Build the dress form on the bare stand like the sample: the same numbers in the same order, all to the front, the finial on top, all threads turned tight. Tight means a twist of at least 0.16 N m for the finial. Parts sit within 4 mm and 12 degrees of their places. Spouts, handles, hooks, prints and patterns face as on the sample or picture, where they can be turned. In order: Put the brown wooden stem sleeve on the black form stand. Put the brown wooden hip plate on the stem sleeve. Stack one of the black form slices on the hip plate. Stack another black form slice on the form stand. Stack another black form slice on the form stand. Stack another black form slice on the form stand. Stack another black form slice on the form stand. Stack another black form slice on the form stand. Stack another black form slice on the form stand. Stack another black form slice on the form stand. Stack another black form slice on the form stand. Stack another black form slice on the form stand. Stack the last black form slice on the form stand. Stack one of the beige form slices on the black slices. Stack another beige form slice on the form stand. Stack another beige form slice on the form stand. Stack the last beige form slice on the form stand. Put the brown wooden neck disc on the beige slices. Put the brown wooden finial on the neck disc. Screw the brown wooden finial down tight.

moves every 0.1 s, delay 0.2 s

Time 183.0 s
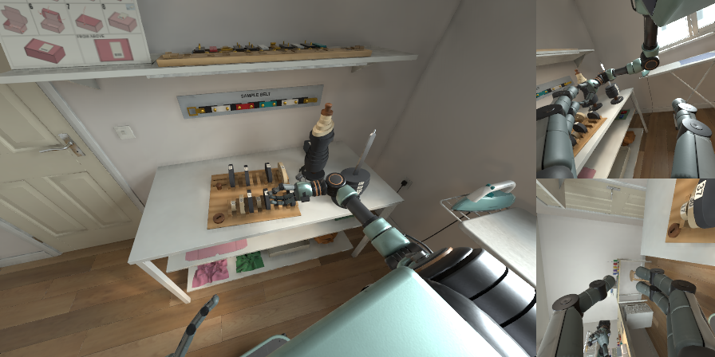C543 R506628364402520494519597516028t500477645i512522647m488522647e592616294 L482618262583495556553540425126t500575645i512426647m488426647e462611156 E474543

hold
hold
hold
hold
R495499496502498497500
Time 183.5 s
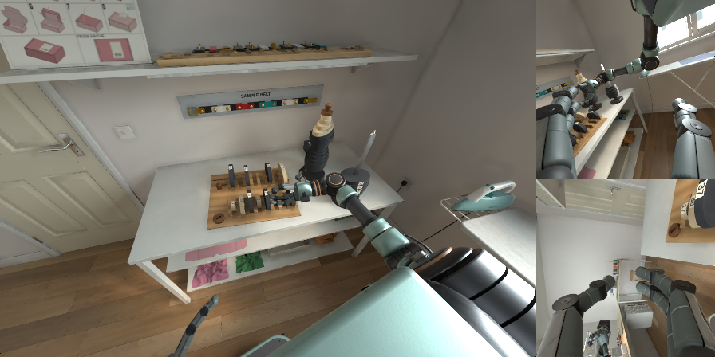C543 R506628365402520494519597516028t500477645i512522647m488522647e593616295 L482618262583494556553540425126t500575645i512426647m488426647e463611156 E474543

R490498493504497493500
R485498493506497490500
R484501496507498487500
R485504502508500485500
R486506509509502484500
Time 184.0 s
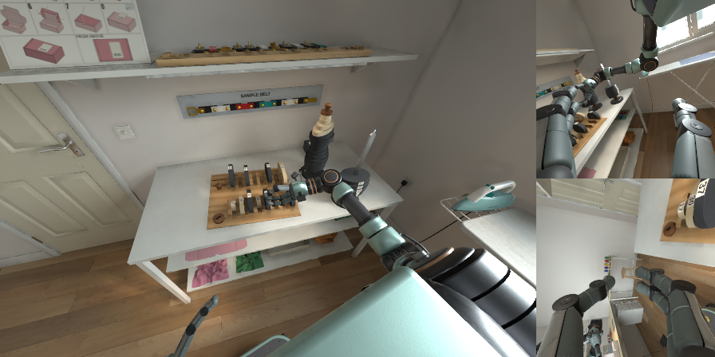C543 R502628363405531492528593523028t500477645i512522647m488522647e591616295 L482618262583495556553540425126t500575645i512426647m488426647e462611156 E474543

R488508515509505485500
R490508520509507485500
R492508524508509485500
R494509527507510486500
R495511529506510486500
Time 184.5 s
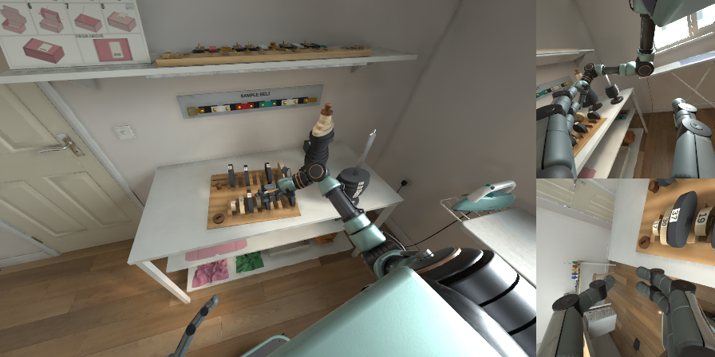C543 R496633370417556505554577533028t500477645i512522647m488522647e580620298 L482618262583495556553540425126t500575645i512426647m488426647e462611156 E474543

R495511530506511485500
R495512529505511485500
R494513527504511485500
R493513525503511484500
R492514522503510484500
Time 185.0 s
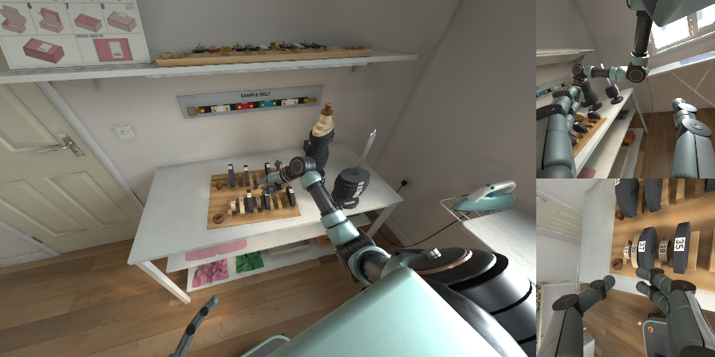C543 R494639385435572524576559528028t500477645i512522647m488522647e564622303 L482618262583495556553540425126t500575645i512426647m488426647e462611156 E474543

R490514518502509483500
R488514513501507482500
R485513507500505482500
R483513503500503482500
R481510498499501482500
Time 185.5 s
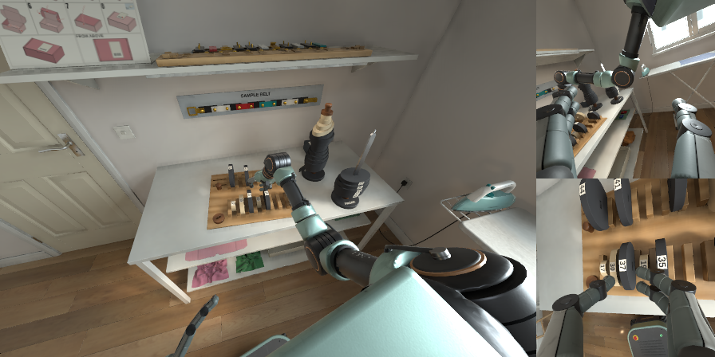C543 R489648397466587535594530515028t500477645i512522647m488522647e542619307 L482618262583495556553540425126t500575645i512426647m488426647e463611156 E474543

R482507495499499484500
R485505494499498487500
R490503495500498491500
R495500497
R499500498
